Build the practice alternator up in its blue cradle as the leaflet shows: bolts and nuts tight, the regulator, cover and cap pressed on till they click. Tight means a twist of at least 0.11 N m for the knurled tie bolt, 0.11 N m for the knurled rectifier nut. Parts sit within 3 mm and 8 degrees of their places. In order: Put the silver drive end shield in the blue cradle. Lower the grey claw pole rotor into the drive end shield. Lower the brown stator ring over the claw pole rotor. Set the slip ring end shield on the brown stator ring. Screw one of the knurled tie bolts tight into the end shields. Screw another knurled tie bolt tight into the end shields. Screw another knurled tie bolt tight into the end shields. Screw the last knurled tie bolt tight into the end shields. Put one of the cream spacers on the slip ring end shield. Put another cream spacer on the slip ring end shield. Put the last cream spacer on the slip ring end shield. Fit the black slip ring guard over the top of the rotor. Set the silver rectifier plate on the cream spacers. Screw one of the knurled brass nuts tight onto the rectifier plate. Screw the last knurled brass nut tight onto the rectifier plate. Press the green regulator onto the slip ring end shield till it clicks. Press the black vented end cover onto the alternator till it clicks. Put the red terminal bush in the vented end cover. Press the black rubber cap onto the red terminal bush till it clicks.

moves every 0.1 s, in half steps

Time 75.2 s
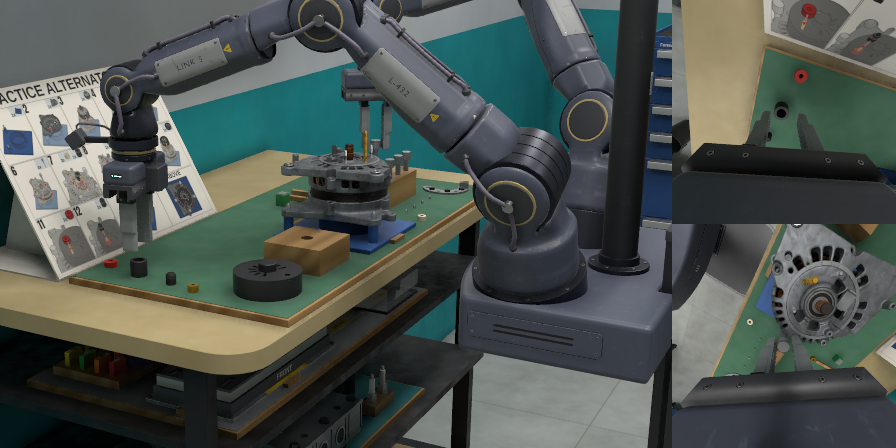C516 R518600710500600500404500474022e584526750 L430622640500600500527500596038e500534618

R504498500500390500500e485530528
R504500500500390500500
R502500500500396500478
R502500500500438500500
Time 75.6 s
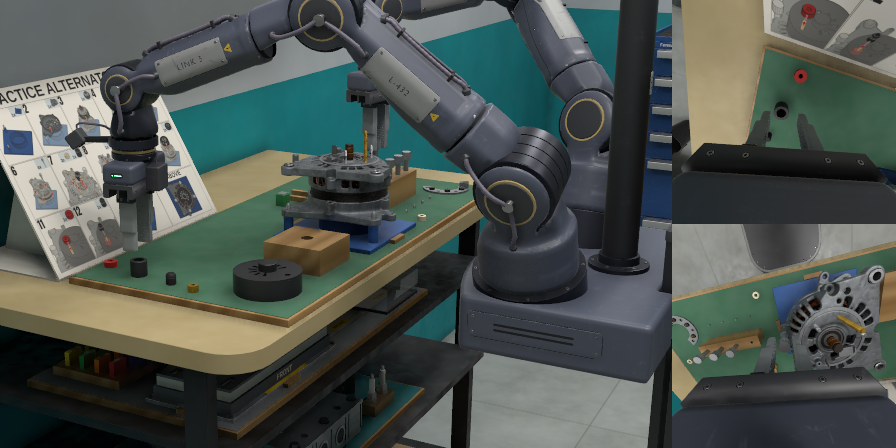C516 R519600710500600500449500414022e582532756 L430621640500600500527500596038e500534618

hold
R502498500
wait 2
R502498500500502500500
hold
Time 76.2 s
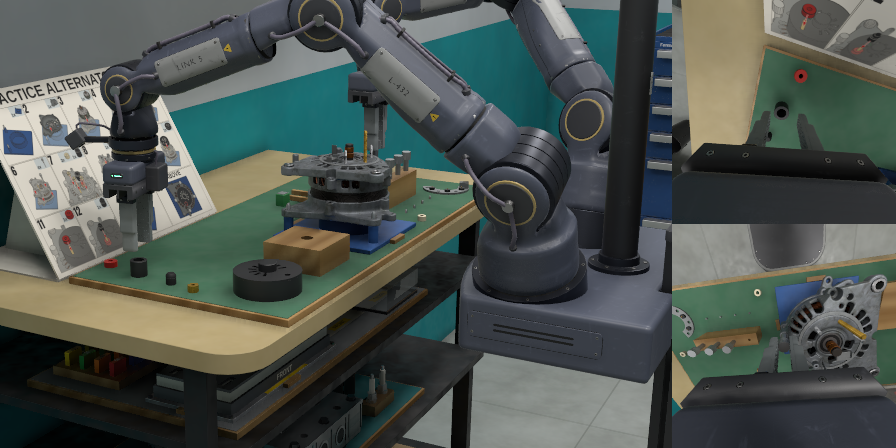C516 R518600710500600499451500413015e581532756 L430621640500600500527500596038e500534618

hold
R502498500500546500500
R502498500500592500500e508478481
R502498500502610500500
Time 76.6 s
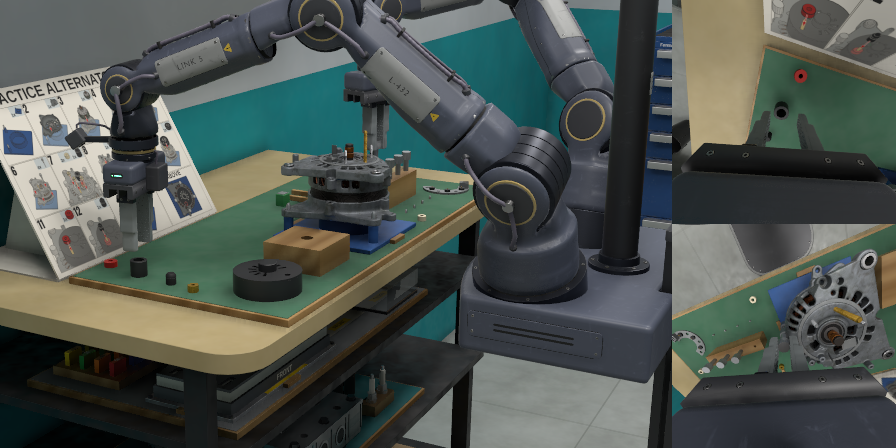C516 R518600710500600499425500434015e583530754 L430621640500600500527500596038e500534618

R502498500502612500500
R502498500500610500500
R502500500500608500500e507480477
R502498500502612500500
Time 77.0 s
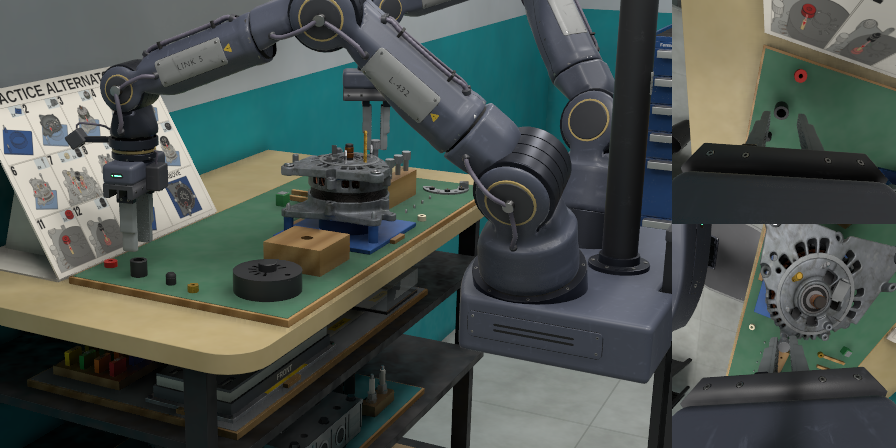C516 R519600710500600499401500511015e585524748 L430621640500600500527500596038e500534618

R502498500502610500500
R502498500500610500500
R502498500500610500500e502486482
R502498500500612500500
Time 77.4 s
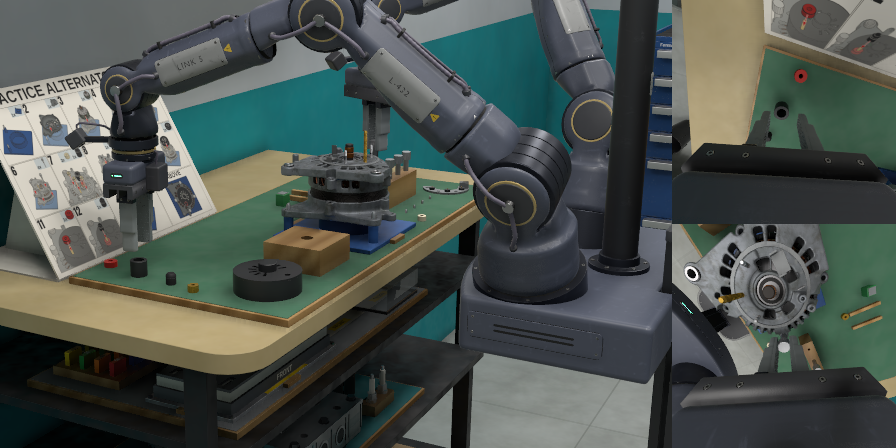C516 R519600710500600500441500580015e587520743 L430621640500600500527500596038e500534618

R500498500500610500500
R500498500500612500500
R500498502500612500500
R500498502500612500500
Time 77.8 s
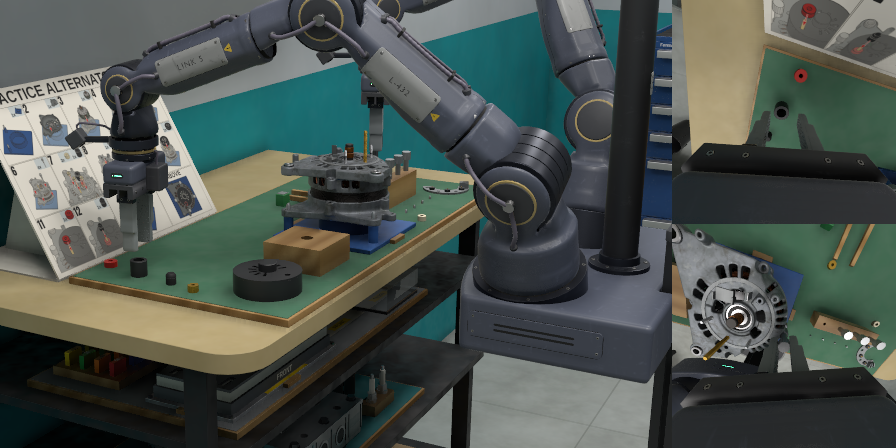C516 R519600710500600500518500598015e588516738 L430621640500600500527500596038e500534618

R500498502500612500500
R500498502500612500500e498494486
R500498502500610500500
R502498502500610500500
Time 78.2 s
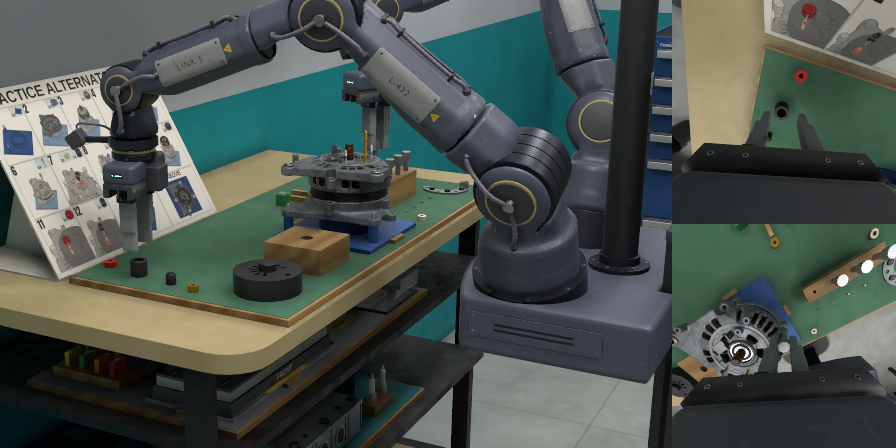C516 R519600710500600500585500553015e588514734 L430621640500600500527500596038e500534618

R502498502502610500500
R502498502500610500500
R502498502500610500500
R502498502500608500500
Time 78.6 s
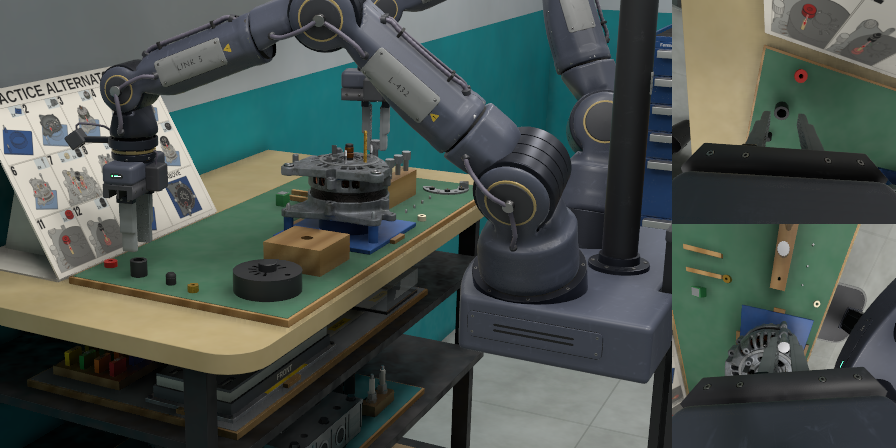C516 R518600710500600500596500473015e589512729 L430622640500600500527500596038e500534618

R502498502500610500500
R502498502500612500500
R502498502500604500515e497498488
R502498502500568500507
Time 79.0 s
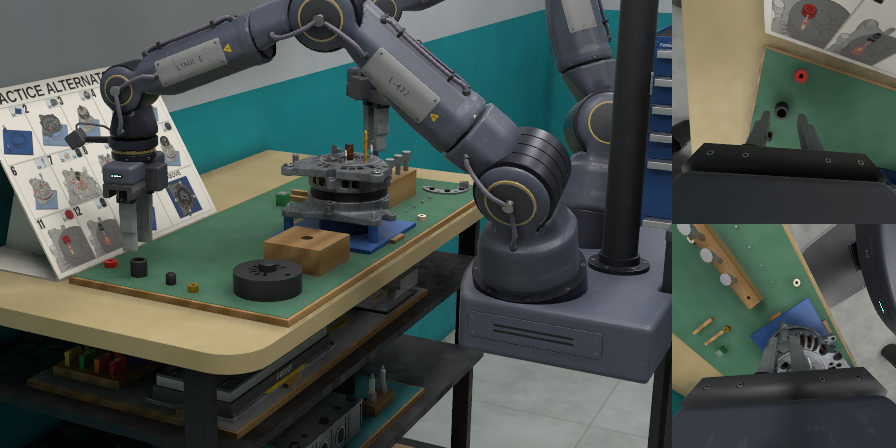C516 R518600710500600500548500412015e589511726 L430622640500600500527500596038e500534618

R502498502500522500500
R504500500500462500500
R504500500500414500500
R504500500500390500500
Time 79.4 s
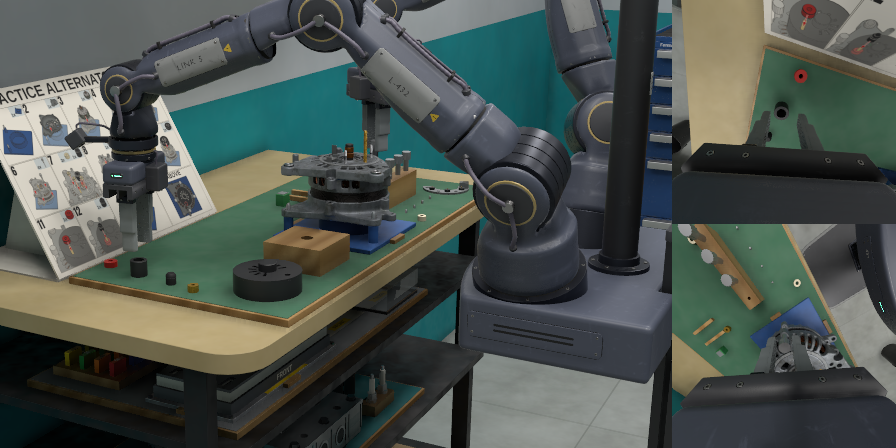C516 R519600710500600500564500423022e589511727 L430621640500600500527500596038e500534618

R502498500500386500500
R502498500500386500500
R502500500500390500500
R502500500500388500500e493512525
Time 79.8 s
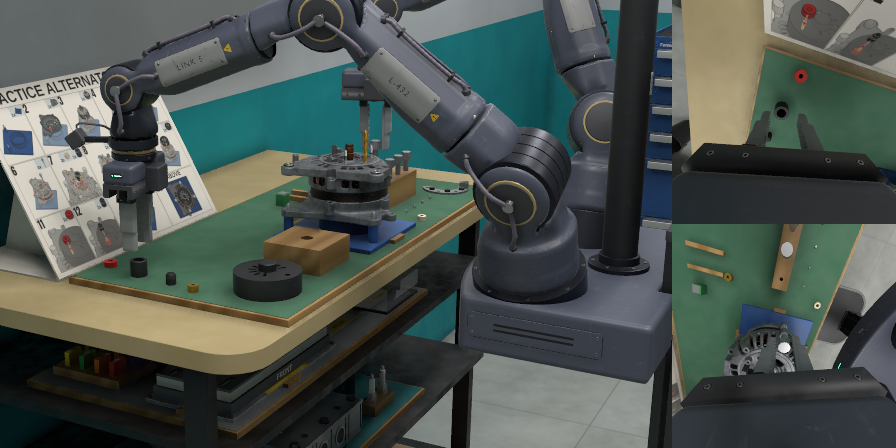C516 R518600710500600500600500497022e589513730 L430621640500600500527500596038e500534618

R502498500500390500500
R502498502500388500500
R502500500500388500500
R502500500500388500500
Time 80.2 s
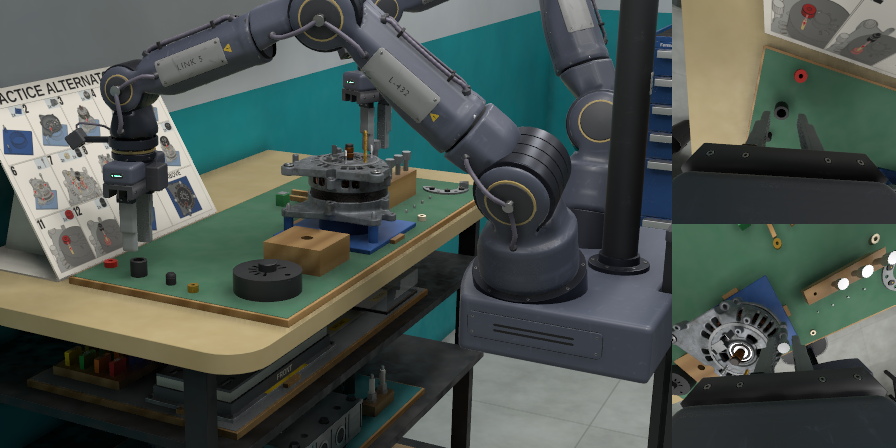C516 R518600710500600500569500572022e588515735 L430621640500600500527500596038e500534618

R502498500500390500500
R502498500500388500500e495514525
R502500500500388500500
R504500500500390500500
